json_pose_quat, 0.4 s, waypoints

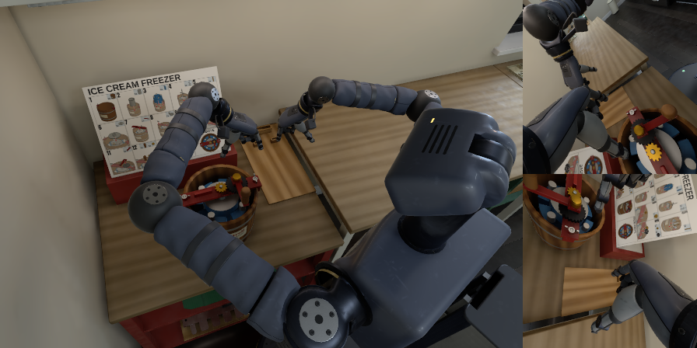R 527 -197 283, -13 -27 -95, 77 57 -27, 68, tips 15 -10 124, 15 102 125, 6 44 74, -10 40 66, -21 39 60. L 542 3 344, 1 5 -100, 31 95 5, 69, tips 15 11 123, 15 -104 124, 6 -44 74, -9 -40 66, -21 -39 60. Base. Camera 24 408 1063, 45 -43 -78, -63 -78 6
{"right": {"position": [0.527, -0.197, 0.283], "rotation": [0.001, 0.436, 0.887, -0.152], "gripper": 0.068, "thumb": [0.015, -0.010, 0.124], "index": [0.015, 0.102, 0.125], "middle": [0.006, 0.044, 0.074], "ring": [-0.010, 0.040, 0.066], "little": [-0.021, 0.039, 0.060]}, "left": {"position": [0.542, 0.003, 0.344], "rotation": [0.003, 0.158, 0.987, 0.024], "gripper": 0.069, "thumb": [0.015, 0.011, 0.123], "index": [0.015, -0.104, 0.124], "middle": [0.006, -0.044, 0.074], "ring": [-0.009, -0.040, 0.066], "little": [-0.021, -0.039, 0.060]}, "base": [0.000, 0.000, 0.000]}

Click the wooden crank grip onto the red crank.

{"right": {"index": [0.015, 0.103, 0.124], "ring": [-0.010, 0.041, 0.065]}, "left": {"position": [0.497, 0.005, 0.340], "rotation": [0.000, 0.376, 0.924, 0.065], "thumb": [0.016, 0.010, 0.123], "index": [0.015, -0.103, 0.125], "middle": [0.006, -0.043, 0.075], "ring": [-0.010, -0.040, 0.066]}}
